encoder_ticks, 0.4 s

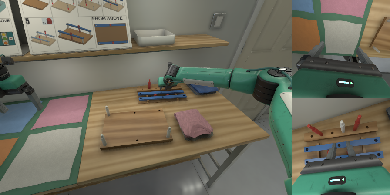R joints 97 33 -109 79 -114 51 -122, 821 -209 72, 62 1 -79, 1 -100 0, 33. L joints 108 68 -90 105 101 -104 39, 529 403 221, 0 0 -100, 1 -100 0, 110. Torso joints 547. Base. Head -7 38. Camera 141 -9 531, 78 -9 -62, -12 -99 0
3149,2419,813,2943,750,2633,665,33,3273,2819,1024,3246,3196,870,2494,110,547,0,0,2048,1971,2477

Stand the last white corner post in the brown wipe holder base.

3137,2412,815,2897,759,2615,638,34,3273,2819,1024,3246,3196,870,2494,110,547,0,0,2048,1971,2477
